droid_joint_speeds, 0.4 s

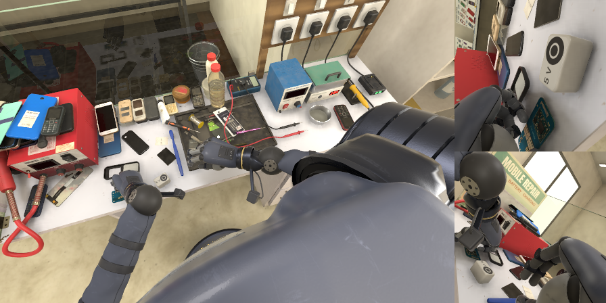R joints -24 45 -25 123 66 -3 -42, 366 -114 86, 47 43 -77, 56 52 64, 18, tips 15 30 124, 24 63 125, 7 63 125, -10 40 66, -22 39 59. L joints 8 14 -52 103 -32 -82 25, 446 107 0, 17 55 -82, -96 29 0, 22, tips 16 -20 107, 17 -71 108, 6 -44 74, -10 -40 66, -22 -39 60. Torso joints 730. Base. Head -35 62. Camera 102 -37 662, 38 -27 -89, -58 -82 0

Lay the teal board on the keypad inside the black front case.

[0.00, 0.00, 0.00, 0.00, 0.00, 0.00, 0.00, 0.81, 0.000, 0.000, 0.000, 0.000, 0.000, 0.000, 0.000, 0.000, 0.000, 0.000, 0.000, 0.000, 0.000, 0.000, 0.000, 0.00, 0.00, 0.00, 0.03, 0.01, -0.02, -0.02, 0.93, 0.001, -0.009, -0.003, 0.001, 0.007, -0.004, 0.000, 0.000, -0.010, 0.000, 0.000, -0.010, 0.003, 0.000, -0.009, 0.000, 0.000, 0.000, 0.000, 0.00, 0.00]
